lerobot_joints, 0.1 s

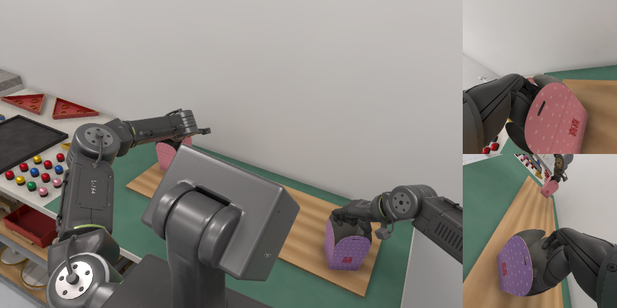R joints 109 51 -108 101 113 -47 -25, 538 -142 101, 8 0 -100, 40 91 4, 26, tips 13 13 91, 13 67 91, 5 37 56, -8 34 50, -19 34 45. L joints 110 43 -126 66 62 -66 84, 675 451 86, 10 19 -98, -61 -76 -21, 16, tips 14 -19 91, 14 -58 92, 5 -38 54, -9 -35 48, -18 -35 44. Torso joints 594. Base. Camera -156 -120 734, 76 33 -56, 43 -90 5
{"right_j1.pos": 109.5, "right_j2.pos": 51.2, "right_j3.pos": -107.9, "right_j4.pos": 101.2, "right_j5.pos": 112.6, "right_j6.pos": -47.2, "right_j7.pos": -24.8, "right_grip.pos": 33, "right_thumb_x.pos": 12.8, "right_thumb_y.pos": 12.8, "right_thumb_z.pos": 90.9, "right_index_x.pos": 13.3, "right_index_y.pos": 66.9, "right_index_z.pos": 91.3, "right_middle_x.pos": 5.2, "right_middle_y.pos": 36.6, "right_middle_z.pos": 56.4, "right_ring_x.pos": -8.1, "right_ring_y.pos": 34.5, "right_ring_z.pos": 50.4, "right_little_x.pos": -18.5, "right_little_y.pos": 34.1, "right_little_z.pos": 44.8, "left_j1.pos": 110.1, "left_j2.pos": 42.7, "left_j3.pos": -126.4, "left_j4.pos": 65.8, "left_j5.pos": 61.9, "left_j6.pos": -65.8, "left_j7.pos": 84.2, "left_grip.pos": 20, "left_thumb_x.pos": 14.1, "left_thumb_y.pos": -19.0, "left_thumb_z.pos": 90.9, "left_index_x.pos": 14.3, "left_index_y.pos": -57.7, "left_index_z.pos": 91.7, "left_middle_x.pos": 5.4, "left_middle_y.pos": -37.9, "left_middle_z.pos": 53.9, "left_ring_x.pos": -8.6, "left_ring_y.pos": -35.4, "left_ring_z.pos": 48.1, "left_little_x.pos": -18.3, "left_little_y.pos": -34.8, "left_little_z.pos": 43.6, "t1.pos": 593.8, "forward.pos": 0.0, "left.pos": 0.0, "turn_left.pos": 0.0}

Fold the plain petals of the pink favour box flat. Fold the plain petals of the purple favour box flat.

{"right_j1.pos": 113.1, "right_j2.pos": 50.7, "right_j3.pos": -106.7, "right_j4.pos": 99.5, "right_j5.pos": 116.6, "right_j6.pos": -51.4, "right_j7.pos": -26.3, "right_grip.pos": 36, "right_thumb_x.pos": 12.4, "right_thumb_y.pos": 11.1, "right_thumb_z.pos": 90.9, "right_index_x.pos": 13.3, "right_index_y.pos": 68.6, "right_index_z.pos": 91.3, "right_middle_x.pos": 5.2, "right_middle_y.pos": 36.6, "right_middle_z.pos": 60.4, "right_ring_x.pos": -8.1, "right_ring_y.pos": 33.5, "right_ring_z.pos": 53.4, "right_little_x.pos": -17.5, "right_little_y.pos": 33.1, "right_little_z.pos": 47.8, "left_j1.pos": 114.0, "left_j2.pos": 43.0, "left_j3.pos": -124.9, "left_j4.pos": 65.3, "left_j5.pos": 64.4, "left_j6.pos": -68.4, "left_j7.pos": 79.3, "left_grip.pos": 24, "left_thumb_x.pos": 13.1, "left_thumb_y.pos": -17.1, "left_thumb_z.pos": 90.9, "left_index_x.pos": 13.4, "left_index_y.pos": -61.7, "left_index_z.pos": 91.5, "left_middle_x.pos": 5.4, "left_middle_y.pos": -36.9, "left_middle_z.pos": 57.8, "left_ring_x.pos": -8.8, "left_ring_y.pos": -34.7, "left_ring_z.pos": 48.9, "left_little_x.pos": -18.3, "left_little_y.pos": -32.8, "left_little_z.pos": 45.5, "t1.pos": 594.2, "forward.pos": 0.0, "left.pos": 0.1, "turn_left.pos": 0.0}
